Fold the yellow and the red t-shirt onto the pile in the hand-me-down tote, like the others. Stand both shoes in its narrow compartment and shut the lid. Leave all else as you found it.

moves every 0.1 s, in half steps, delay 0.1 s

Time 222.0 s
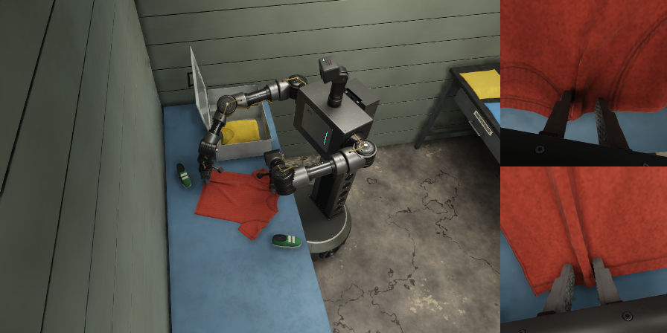C553 R442941558499600500482500402025e470837601 L534941541500600500517500598031e538843488

L500506500
R500506500
hold
R500508500501500498495 L498504499500500500495
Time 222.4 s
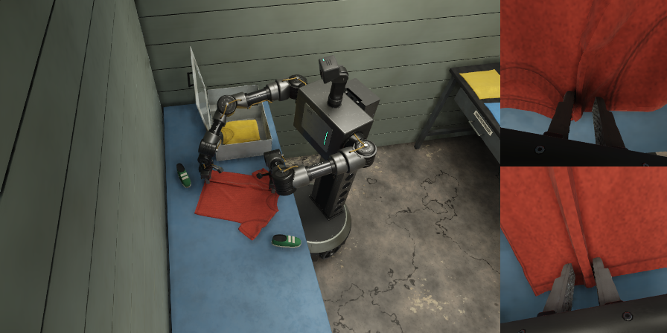C553 R442941558499600500482500402025e470837601 L534941541500600500517500598025e538843488

hold
R500506500
L500506500
R499508502500500500493 L500506500500500500494
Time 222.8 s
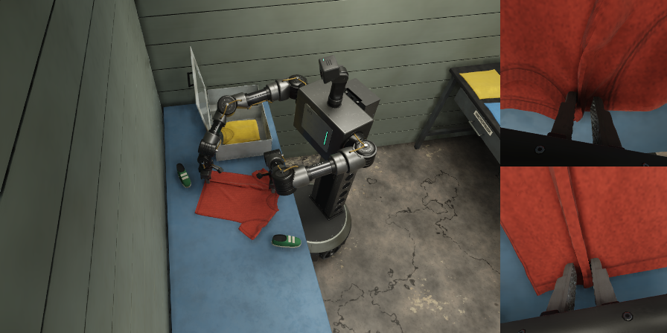C553 R442941557500600500482500402020e471837601 L534941541500600500517500598020e538843488

hold
hold
L500504500
R500506500500500500495 L500504500501500498494
hold
